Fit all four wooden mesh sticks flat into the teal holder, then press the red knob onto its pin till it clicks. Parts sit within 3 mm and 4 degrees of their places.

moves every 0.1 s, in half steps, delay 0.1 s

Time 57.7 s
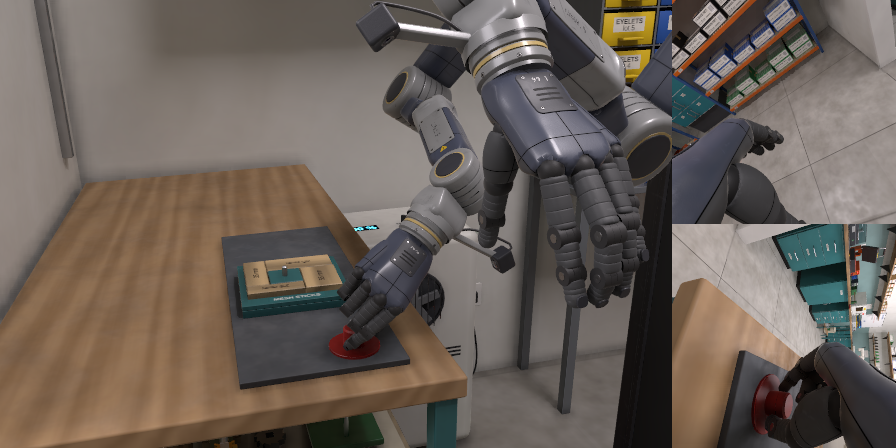C520 R504599426442579519470500405014t515527625i515569626m506544574r490541566l478539559e535539517 L535547357500600500468500595096t515512623i521394624m504394625r487393622l472396602e580537422

Rt500501500i500497500
Rt502515495i502485495m500500499r500500499l501500499
Rt504530488i505470488m500500497r500500497l501500497
Rt506540480i508461480
Rm500500497r500500497
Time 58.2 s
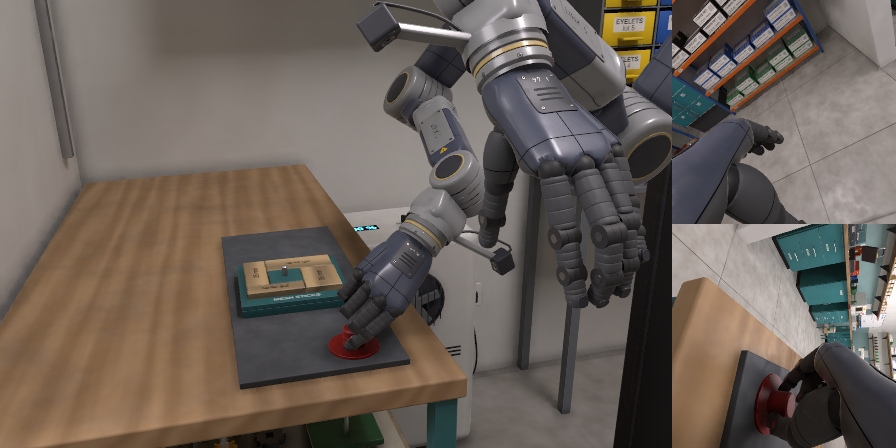C520 R504599426442579519470500405010t514530624i515566625m506544573r490541565l479539558e535539517 L535547357500600500468500595096t515512623i521394624m504394625r487393622l472396602e580537422

Rt506539480i508462480m500500497r500500497l500500498
R502494500m500500497l501500498
R502470500t505535483i507463483m500500497r500500497l501501498e486490501
R498444504t503528489i505470488m500500497r500500497l500501498
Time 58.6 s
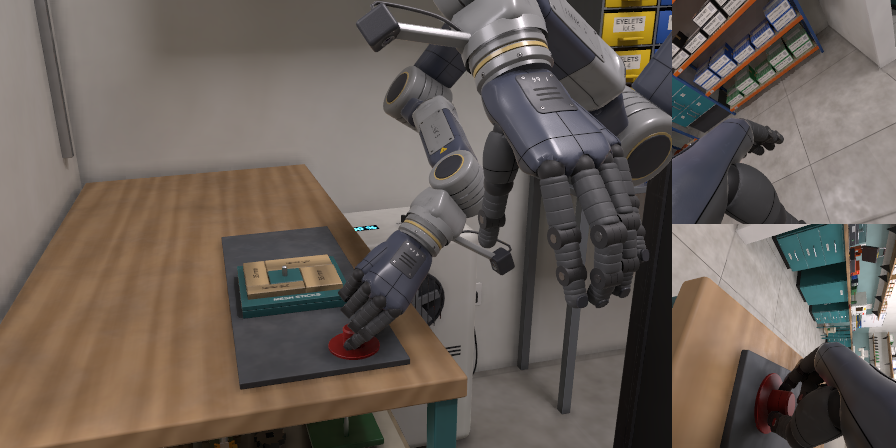C520 R504599426442579519470500405009t515531624i515566625m506544569r490540561l479539555e535539517 L535547358500600500468500595096t515512623i521394624m504394625r487393622l472396602e580537422

R486434531t502520493i504478492m500500497l500500498
R469438560t502517494i502480493m500500497r499501497l500500498
R454460581t504519493i500478492m500500497l500501498e486460579
R449482593t505524491i502475491e491454585
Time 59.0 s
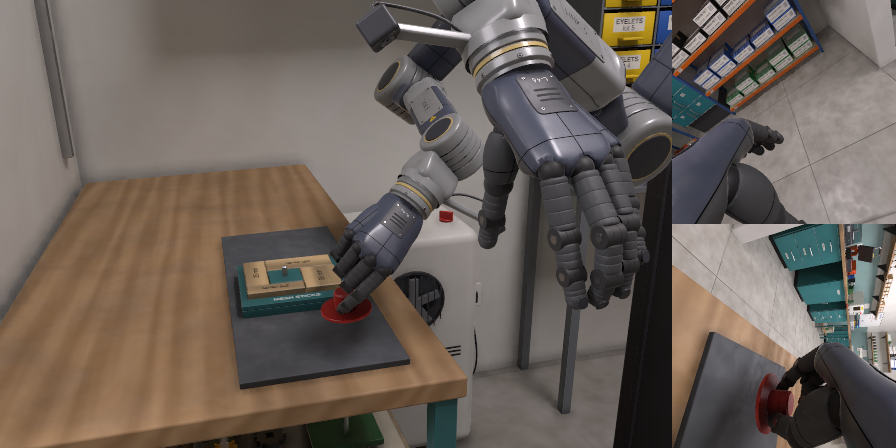C520 R500586432441579519470500405010t514531624i517566625m506544565r490541558l479540553e532534525 L535547357500600500468500595096t515512623i521394624m504394625r487393622l472396602e580537422

R447494597t504524492i503476492m500501498r500501499l500501499
R447498597t502519494i502481494r500501499l500501499
R447502593
R453504587r500502499
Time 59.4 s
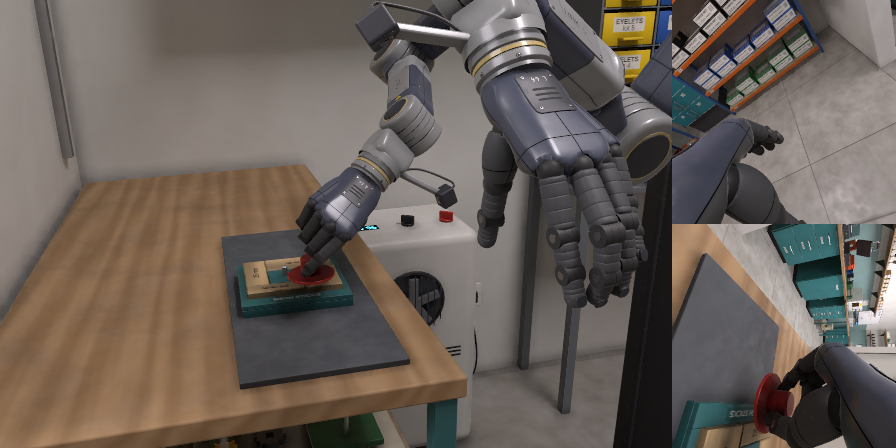C520 R488584453441579518470500405010t516530624i516566625m506545563r490542556l478541551e532524544 L535547358500600500468500595096t515512623i521394624m504394625r487393622l472396602e580537422

R464510568
R476516545502500500500
R489510521
R498502506
